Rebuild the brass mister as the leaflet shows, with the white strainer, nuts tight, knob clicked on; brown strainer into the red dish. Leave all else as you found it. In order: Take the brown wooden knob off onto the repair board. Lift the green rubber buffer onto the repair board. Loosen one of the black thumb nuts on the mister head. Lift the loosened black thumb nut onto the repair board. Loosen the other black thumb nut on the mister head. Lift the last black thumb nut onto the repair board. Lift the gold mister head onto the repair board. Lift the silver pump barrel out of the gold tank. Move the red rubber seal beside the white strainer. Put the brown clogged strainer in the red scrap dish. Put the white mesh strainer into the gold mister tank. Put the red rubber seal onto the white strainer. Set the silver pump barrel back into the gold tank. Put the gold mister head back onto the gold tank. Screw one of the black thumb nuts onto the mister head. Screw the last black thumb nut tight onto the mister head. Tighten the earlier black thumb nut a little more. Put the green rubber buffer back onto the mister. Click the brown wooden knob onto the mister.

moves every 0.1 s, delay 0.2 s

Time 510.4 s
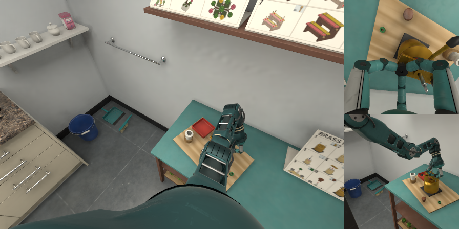C552 R577686345500600500435500576022t500481635i517510635m483510635e535621301

R500499500500471499500t500500499i500500499m500500499
R500499500500494499500t500499500i501500500m499500500
R500500500500515500500t500499499i501501499m499501499
R500500500500536500500t500498499m499501499
R499500500500550500500
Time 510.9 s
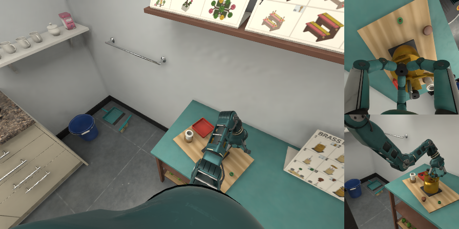C552 R577685345500600500403500523025t500479635i518511636m482511635e529631292

R500500500500556500500t500499500
R501500500500555500500t500502502i499499502m501500502
R501499499499543500500t500503500i497498499m503498500
R500498499499530500500t500510495i487493491m513493492
R500499499500516500500t500516489i479488483m520489484
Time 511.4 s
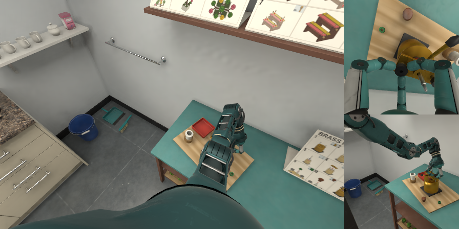C552 R577686346500600500452500588028t500478635i519511635m481511635e537616304

Rt500513492i483490487m517490487
Rt500509495i487493491m512493491
Rt500505497i492495495m508496495
Rt500504498i494496496m506497496
Rt500503498i495497497m505497497
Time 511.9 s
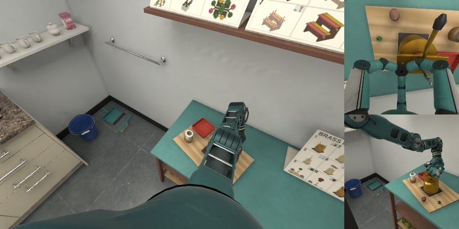C552 R577686345500600500478500598022t500481635i517510635m483510635e541608308

R500499500500495500500t500502499i496498498m503498498
R500499500500486500500t500501499i497498498
R500499500500471500500m502499498
R500499500501456500500
R500499500501447500500
R500500500500443500500t500503498i495497497m504498498
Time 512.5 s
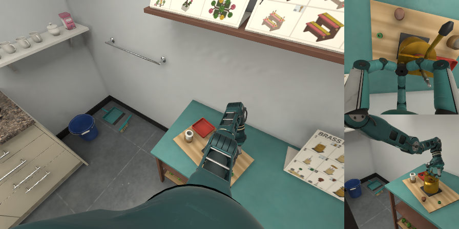C552 R577686345500600500458500591024t500480635i518510636m483510635e538614305

R500499500500450500500t500501499i498499498m502499499
R500499500500463499500t500500501i500500501m501500500
Rt500499500i501501500m499500500
R500500500500504500500t500498500i501501500m498501500
R500500500500526500500i502501499
